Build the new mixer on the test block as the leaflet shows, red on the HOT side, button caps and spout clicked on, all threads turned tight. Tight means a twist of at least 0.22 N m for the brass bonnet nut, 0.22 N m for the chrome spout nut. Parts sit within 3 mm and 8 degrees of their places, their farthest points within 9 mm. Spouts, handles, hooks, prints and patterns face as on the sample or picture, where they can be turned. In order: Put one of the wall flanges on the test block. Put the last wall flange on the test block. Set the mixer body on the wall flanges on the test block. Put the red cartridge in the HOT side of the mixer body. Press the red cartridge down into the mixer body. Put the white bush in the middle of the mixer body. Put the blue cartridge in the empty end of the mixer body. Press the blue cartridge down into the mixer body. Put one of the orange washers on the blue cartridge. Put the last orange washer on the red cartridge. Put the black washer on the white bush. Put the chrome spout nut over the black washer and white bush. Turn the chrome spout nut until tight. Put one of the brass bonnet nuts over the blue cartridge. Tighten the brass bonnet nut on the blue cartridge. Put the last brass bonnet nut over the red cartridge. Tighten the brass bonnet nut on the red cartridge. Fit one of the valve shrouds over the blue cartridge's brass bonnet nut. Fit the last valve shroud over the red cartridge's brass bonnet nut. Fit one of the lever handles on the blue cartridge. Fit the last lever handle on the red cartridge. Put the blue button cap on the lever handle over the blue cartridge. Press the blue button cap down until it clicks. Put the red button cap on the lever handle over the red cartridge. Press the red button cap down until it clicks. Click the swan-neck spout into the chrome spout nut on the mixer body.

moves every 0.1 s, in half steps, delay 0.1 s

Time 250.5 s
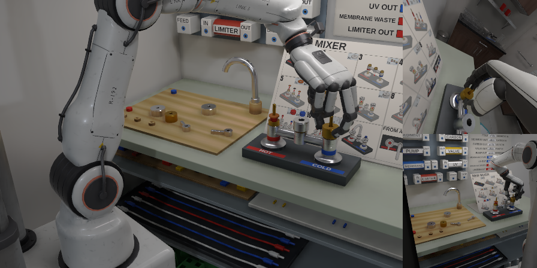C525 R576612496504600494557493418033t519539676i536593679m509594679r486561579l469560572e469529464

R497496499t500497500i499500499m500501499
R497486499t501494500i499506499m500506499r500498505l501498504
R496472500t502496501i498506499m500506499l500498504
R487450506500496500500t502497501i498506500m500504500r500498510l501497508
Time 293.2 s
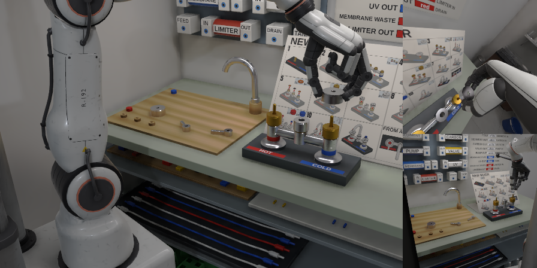C525 R576592496501600500597499477041t522535676i534597678m509597678r486561579l469559572e451523448

R500540500
R499530498
R499522498
R499520498
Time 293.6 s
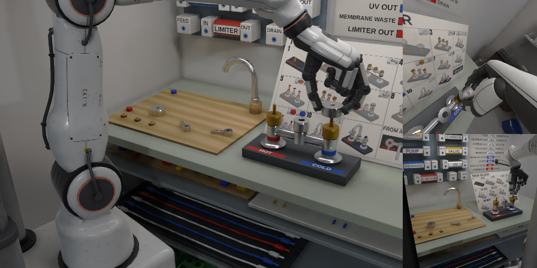C525 R576600496503600499597497477041t522535676i534597678m509597678r486561579l469559572e452523449

R497526499
R497534499
R499540498
R500536500
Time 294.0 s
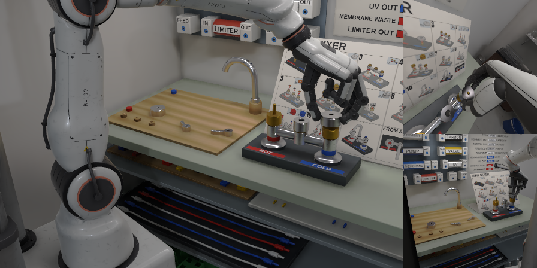C525 R576606496503600499597496477040t522535676i534597678m509597677r486561579l469559572e453523449

R497536499
R497526499t500517496m500493498
R499514498
R499506498t500513497i499494499m500494499
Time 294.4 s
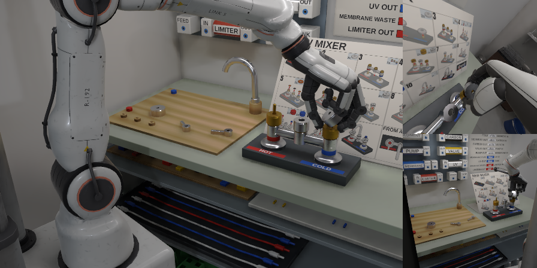C525 R576611496503600499597497477030t523542675i533593677m509593676r486561579l469559572e453524450

hold
R499508498
hold
hold
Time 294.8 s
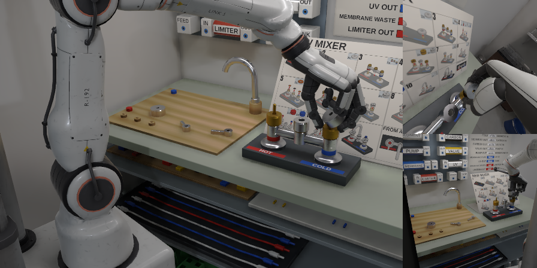C525 R576611496503600499597496477029t523542675i533592677m509593676r486561579l469559572e453524450

R499504498
R499500498t500510498i500496499m500496499
R499500498t500503500i500499500m500499500
Rt500499500i500501500m500500499
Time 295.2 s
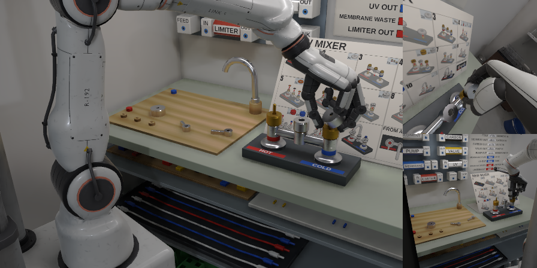C525 R576610496503600499597497477029t523542675i533593677m509593677r486561579l469559572e453524450

Rt500499500m500501500
Rt500501500i500499500m500499500
R501500497t500500499i499500500m500501500
Rt500498500i500502500m500502500
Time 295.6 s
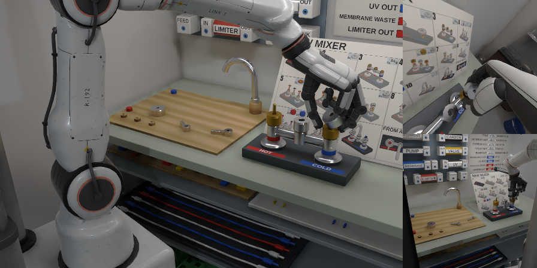C525 R576610496503600499597497477032t523540676i533594678m509593677r486561579l469559572e453524450

Rt499491500i500510500m500510500r500499502l501498503
Rt499485501i501514500m500513501r500499505l501497504
Rt499487501i500511500m500510501r500495507l501497508
Rt499494501i500505500r500498508l500499505
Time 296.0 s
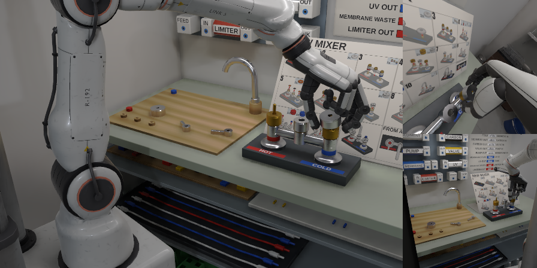C525 R576611496503600499597497477058t522527676i534606678m509606677r486558584l469556577e453524450

Rl500499504
R499498498r500501505l501500502
Rr500500503l501500502
Rr500500503l501500502
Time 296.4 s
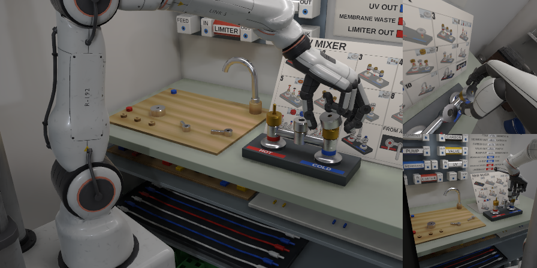C525 R576611496503600499597497477060t521526677i533607678m509606677r486557591l470556582e453524450

Rr500500503l500500503
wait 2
R496496497502500495500
R494490496504500487500
R491486496507500479500
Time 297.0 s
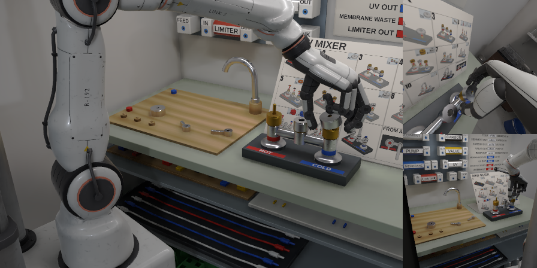C525 R576610496506600500597494477060t521526677i533607678m509606677r486557594l469556584e451523448

R489484496509500473500
R487484497509500473500
R487486497508500476500
R492490497506500481500
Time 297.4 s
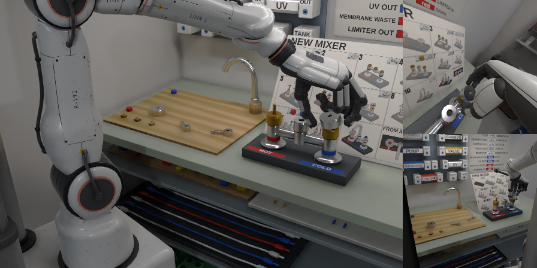C525 R575607496525597506594477476060t521526677i533607678m509607677r486557594l469556584e441523443

R495496498504500489500
R497498499503500496500
hold
hold
